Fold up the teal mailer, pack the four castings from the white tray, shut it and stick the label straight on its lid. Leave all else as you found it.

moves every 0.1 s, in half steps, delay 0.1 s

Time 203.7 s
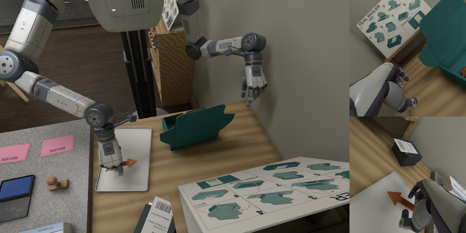C554 R452674317500600499529499404019t517523607i517569608m506545563r490543557l478541551e369604371 L578645377501598479495521598030t515484624i515422625m506457575r490459566l479461559e532643464

R561476593e526516500
R564476594e536518498
R569478590e549520497
R576480581e562526498
R588484574e579526497
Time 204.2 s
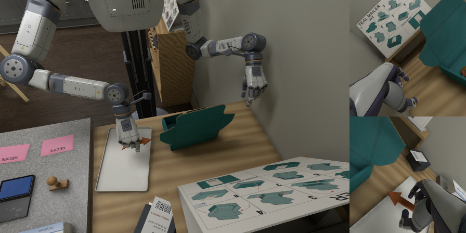C554 R466668339500600499532499405019t517523607i517569608m506545563r490543557l478541551e375608371 L578645377501598479495521598030t515484624i515422625m506457575r490459566l479461559e532642464

R595488564e591526498
R602492557e600522501
R607494548e608520504
R609498541e611514510
R611500536e613510515
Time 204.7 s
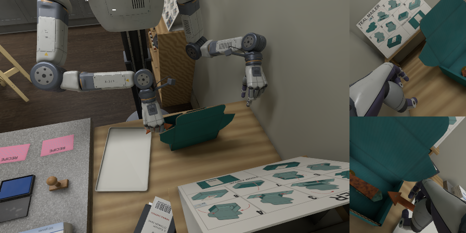C554 R489666354500600500532500405019t517523607i517569608m506545563r490543557l478541551e397614371 L578645377501598479495521598030t515484624i515422625m506457575r490459566l479461559e532642464

R611500531e611504520
R613500530e613500526
R598512526e596498531
R574532521e572504532
R544556512e544512531
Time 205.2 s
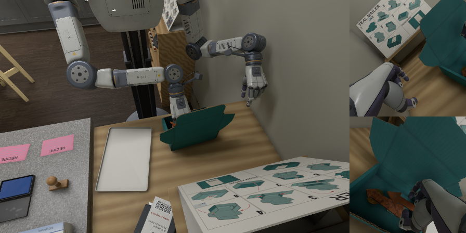C554 R515666361500600500532500405019t517523607i517569608m506545563r490543557l478541551e424615376 L578645377501598479495521598030t515484624i515422625m506457575r490459566l479461559e532643464

R519572503e521518528
R502570499e508518523
R497556499
R500536500
hold
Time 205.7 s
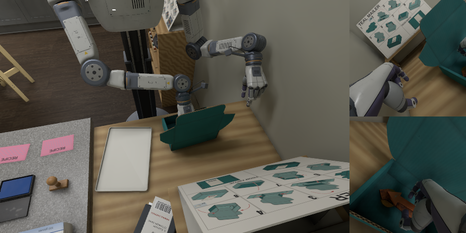C554 R521680362500600500532500405019t517523607i517569608m506545563r490543557l478541551e430618382 L578645377501598479495521598030t515484624i515422625m506457575r490459566l479461559e532642464

hold
hold
hold
Rt500509497i501491497r500500499
Rt499500500i500499500r500500499
Rt500498500i500502500r500500501
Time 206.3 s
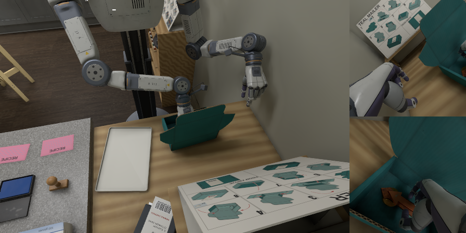C554 R521683362500600500532500405019t517523607i517569608m506545563r490543557l478541551e430618383 L578645377501598479495521598030t515484624i515422625m506457575r490459566l479461559e532642464

Rt500495501i500504500r500500501
Rt498494500i499507499m500499503r500499502l500500501
Rt499497499m500499506r499500503l500499504
Ri499503499m500498507r500498506l500499503
Rm500499507r500500504l501498505
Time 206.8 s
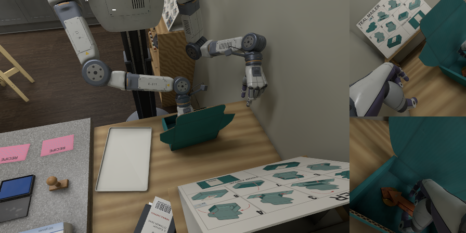C554 R521683362500600500532500405027t516518607i516575608m506544566r490542558l478541553e430619383 L578645377501598479495521598030t515484624i515422625m506457575r490459566l479461559e532642464

Rt500501500i500499500m500500505r500500502l501500503
R500500500r500500502
R500492500m500500502l500500502
R498478501
R499460503r500499501
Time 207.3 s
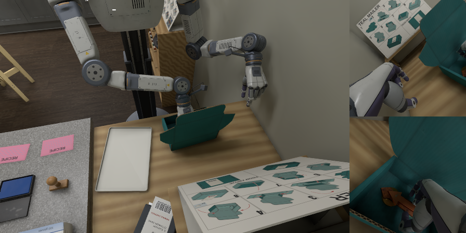C554 R521683362500600500532500405026t516519606i516575608m506544573r490542564l479540557e430618383 L578645377501598479495521598030t515484624i515422625m506457575r490459566l479461559e532642464

R499444503r500499501l500500501
R493432503502500499500r500499501
R480424504503500497500r500499501e471482469
R458426503503500492500e448486464
R436434499503500488500r500500501e422494464
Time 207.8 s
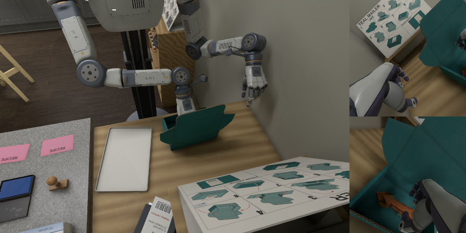C554 R519669363501600501532500405025t516519606i516575608m506543574r490540565l478540559e427616379 L578645377501598479495521598030t515484624i515422625m506457575r490459566l479461559e532642464

R419444498505500487500e402500470
R414446497506500484500l501499500e396498475
R430456499505500487500
R463476500
hold
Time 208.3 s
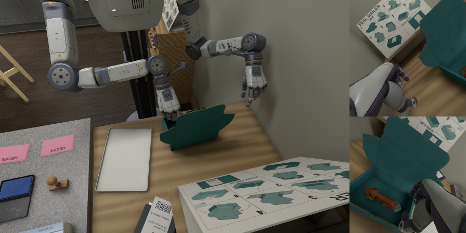C554 R504656363512599503532499405025t516519606i516575608m506543574r490540566l479539559e406615372 L578645377501598479495521598030t515484624i515422625m506457575r490459566l479461559e532643464

hold
hold
hold
hold
Rt500500501i500501502m500500501
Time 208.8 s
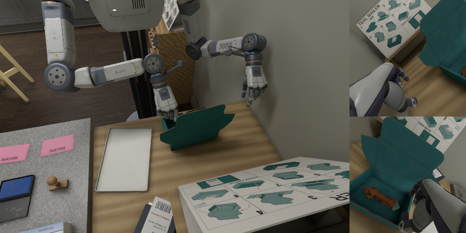C554 R501654363513599504532500405025t516519606i516575608m506543574r490540566l479539559e404615372 L578645377501598479495521598030t515484624i515422625m506457575r490459566l479461559e532643464

Rt501496508i500507510m499501511
Rt502486516i503519517m498510532
Rt498475515i503526513m499538547
Rt498474508i505519506m501560538
Rt501482502i506508501m502545520
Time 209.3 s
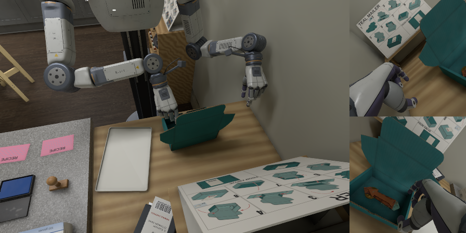C554 R501654363513599504532500405053t517506622i518594624m505553606r490540566l479539559e404615372 L578645377501598479495521598030t515484624i515422625m506457575r490459566l479461559e532643464

Rt500492499i504502500m502527502
Ri503503499m500512499
Ri501503499
hold
Rm500501500 Lt500503501i501496501m500500504
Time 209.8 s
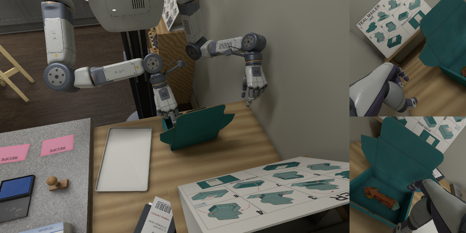C554 R501654363513599504532500405096t516488623i524604624m506604625r490540566l479539559e404615372 L578645377501598479495521598030t515484624i515422625m506457575r490459566l479461559e532643464

Lt500511501i503486501m499498520
Lt500520500i504481500m498477541
Lt500523498i506478498m499445544
Lt500518497i506485498m501446529
Lt500510498i505491498m502459509
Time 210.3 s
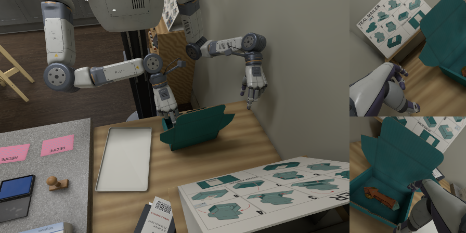C554 R501654363513599504532500405096t515488623i524606624m506606625r490540566l479539559e404615372 L578645377501598479495521598068t515502625i519403626m504437616r490459566l479461559e532643464

Lm501481500
hold
Lm500497500
hold
hold
R483488490500500496500t500506501i500495501m500496500 L498492494501498506500t500496501i500501500m500504500
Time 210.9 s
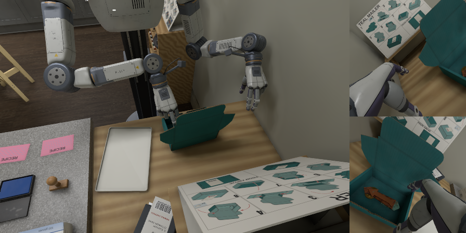C554 R501654363513599504532500405096t515488623i524606624m506606625r490540566l479539559e404615372 L578645377501598479495521598096t515513623i524398625m506394625r490459566l479461559e532643464

R465476478501500491500t500518501i500483501m500487500 L493484490501496513500t500488501i500510500m500513500e504498472
R451468471501502487500t500517501i500484501 L491476484503494516500t500488501
R449466472503502486500t499514500i500487500m500487500 L489476483501492517500t500487500m500513500
R452466473503502488500t499515500i500487500m500488500 L491478484501492517500t500488500i500507499m500512500
R454466474502502488500t500509500i500487500m500488500 L492480486501494517500t500487500i500510500m500512500
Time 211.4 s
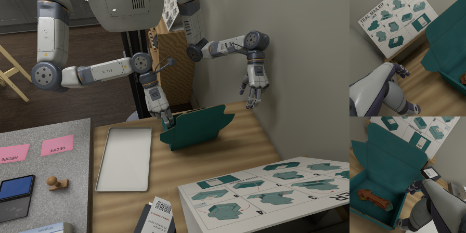C554 R494649359521598505531498405071t515505624i524589625m506593625r490540566l479539559e393613371 L576641375493598480490520598077t515500624i524408626m506407625r490459566l479461559e533642459

R454468474501502487500t500509500i500488500m500488500e434480498 L494478485501494517500t500486500i500511500m500512500
R454468474501502487500i500495500m500489500 L493478483501494517500t500489500i500511500m500511500
R453468470501502487500i500497500m500495500 L490478482501492517500t500497500i500505500m500505500
R457468470502500488500t500502500m500496500 L489480483501492517500t500498500i500505500m500504500
R464472467502500488500t500502500i500498500m500499500 L489482483501492517500t500501500i500501500m501500500
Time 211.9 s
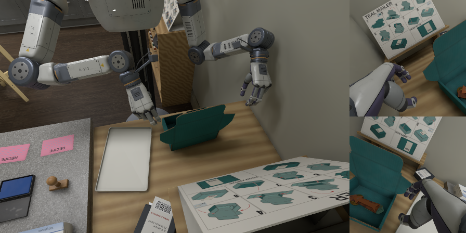C554 R483641353531595505529496404043t515517624i524575625m506576625r490540566l479539559e378609371 L574636371480596479482517597044t515483624i523423626m506424625r490459566l479461559e535641452

R477472466501502487500t501511499i499494499m500495499r500500498l500501499 L490486482501492517500t500493499i500505499m500504499r500500499l500500499e509494485
R490478461501502487500t500503500i500498500m500498500r500500499l500501500 L490492481500492515500t500498500i500502500m500501500r500501500l501500500e511494495
R503480455501502487500t501510499i499495500m500494499r500500498l500501498 L488498481500492515500t500492499i500505499m500504499r500500499l500500499e506496499
R514484451501502487500t500495501i500503501m500502501r500500501l500500501 L484504478499492513500t500501501i500500501m500499501r500500501l500500501e495500493
R522486449500502485500 L484510477499492513500i500499500e487502490
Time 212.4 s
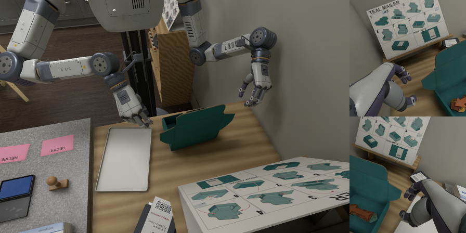C554 R478634344541591506528494404032t515524624i523571625m506572625r490540565l479540559e369606372 L570633367469592478473513595037t515479624i523427625m506427625r490460565l479461559e536640449

R526494454501502487500 L483514475499492513500e490502498
R529502461502502488500 L480516474500490515500e497502508
R531518476501502491500 L480518474500490515500e497502508
R528532490 L481518476499490513500e496504506
R519530498 L487510484499494509500e495502504
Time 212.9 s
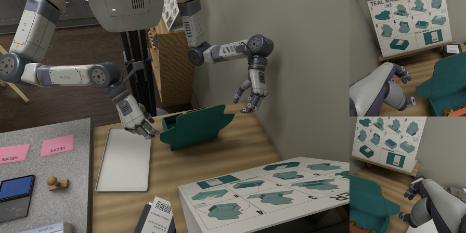C554 R485633334550586506525492404039t515520625i523573626m506574626r490540566l479539559e373606371 L566636361459588476465510593039t515480625i523426625m506426626r490459566l478461560e535640449

Le500500504
hold
hold
hold
R510516502t500506500i500494500m500495500 L494518496t500494500i500505500m500505500e503504516
